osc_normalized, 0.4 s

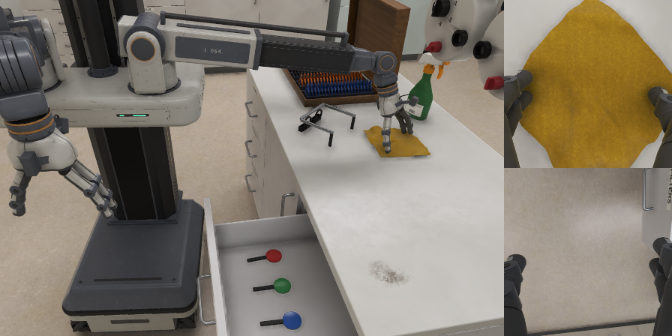R 590 113 429, 0 0 -100, 0 100 0, 126, tips 0 -75 146, 12 74 147, -12 74 147. L 87 909 234, 27 33 -91, 72 -69 -4, 120, tips 0 72 144, 12 -64 147, -12 -67 146. Camera 1063 402 859, -80 4 -60, 4 100 1

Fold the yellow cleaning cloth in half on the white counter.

[0.000, 0.001, 0.000, 0.000, 0.000, 0.000, -1.00, 0.000, 0.000, 0.000, 0.000, 0.000, 0.000, 0.000, 0.000, 0.000, 0.074, -0.062, -0.008, 0.026, 0.027, 0.006, -0.68, 0.000, -0.049, 0.010, 0.000, 0.020, 0.000, 0.000, 0.013, 0.003]
